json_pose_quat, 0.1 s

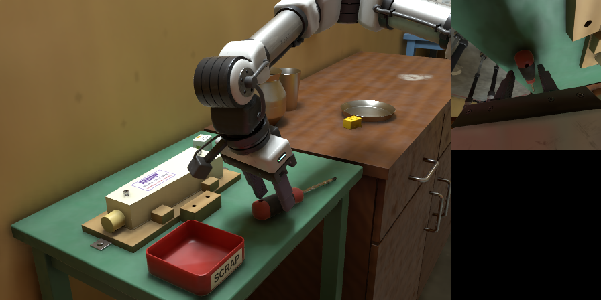R 578 178 814, -10 -41 -91, 98 -22 -1, 48. Base. Camera 243 770 1179, 54 -75 -39, -82 -57 -3
{"arm": {"position": [0.578, 0.178, 0.814], "rotation": [0.132, 0.762, 0.610, -0.170], "gripper": 0.048}, "base": [0.000, 0.000, 0.000]}

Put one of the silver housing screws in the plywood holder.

{"arm": {"position": [0.578, 0.178, 0.830], "rotation": [0.133, 0.762, 0.610, -0.171]}}
